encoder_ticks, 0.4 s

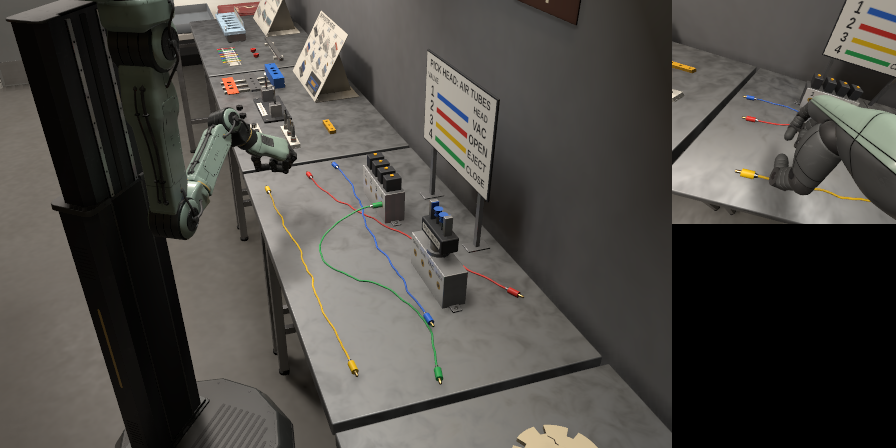R joints -97 -8 122 -27 -80 70, 96 458 983, -17 31 -93, 86 52 2, 15, tips 22 32 129, 23 80 131, 8 52 89, -13 49 79. Torso joints 779. Base. Camera 956 -1050 1862, -34 77 -53, 92 38 -4
940,1960,3431,1740,1134,2841,15,22,32,129,23,80,131,8,52,89,-13,49,79,779,0,0,2048

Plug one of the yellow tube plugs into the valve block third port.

945,1957,3409,1819,1200,2755,16,22,32,128,23,81,130,8,53,89,-13,49,79,779,0,0,2048
